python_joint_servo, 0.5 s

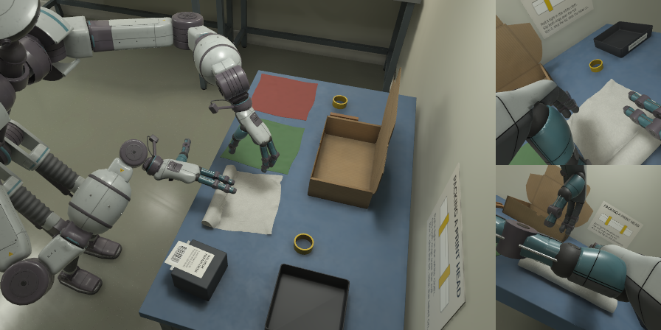R joints 73 35 -57 127 4 -86 67, 704 -34 881, 38 7 -92, 92 -2 38, 119, tips 155 5 41, 37 177 120, 7 193 122. L joints 113 39 -77 94 69 -73 46, 829 82 966, -17 -10 -98, -97 21 14, 102, tips 21 3 153, 30 -119 155, 6 -119 155. Torso joints 384. Base. Camera 1096 -807 1939, -20 65 -74, 96 29 0
right.servo_j([1.269, 0.611, -0.991, 2.214, 0.062, -1.497, 1.165])
right.gripper.move(0.119)
right.move_thumb(0.155, 0.005, 0.041)
right.move_index(0.037, 0.177, 0.120)
right.move_middle(0.007, 0.193, 0.122)
left.servo_j([1.965, 0.675, -1.337, 1.644, 1.206, -1.272, 0.809])
left.gripper.move(0.102)
left.move_thumb(0.021, 0.003, 0.153)
left.move_index(0.030, -0.119, 0.155)
left.move_middle(0.006, -0.119, 0.155)
torso.move(0.384)
base.move(0.000, 0.000, 0.000)

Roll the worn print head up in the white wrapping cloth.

right.servo_j([1.178, 0.604, -1.074, 2.229, -0.195, -1.440, 1.242])
right.move_thumb(0.154, 0.001, 0.038)
left.servo_j([1.949, 0.662, -1.327, 1.635, 1.232, -1.145, 0.490])
left.gripper.move(0.105)
left.move_thumb(0.021, 0.005, 0.153)
left.move_index(0.029, -0.121, 0.155)
left.move_middle(0.006, -0.121, 0.155)
